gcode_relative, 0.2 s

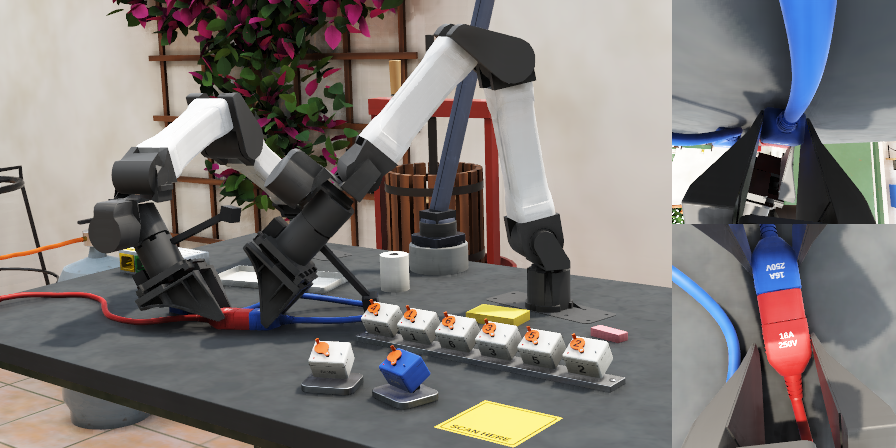R 455 30 23, -18 50 -85, 76 62 20, 44. L 411 92 17, 47 -51 -72, 79 61 9, 33. Camera 1275 1381 445, -60 -78 -19, -79 61 -5

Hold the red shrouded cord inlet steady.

T1 G91 G1 X1.1 Y0.7 Z-0.8 A0.2 B-0.4 C0.0 S44.0
T2 G91 G1 X0.0 Y0.0 Z0.0 A0.0 B0.0 C0.0 S28.4
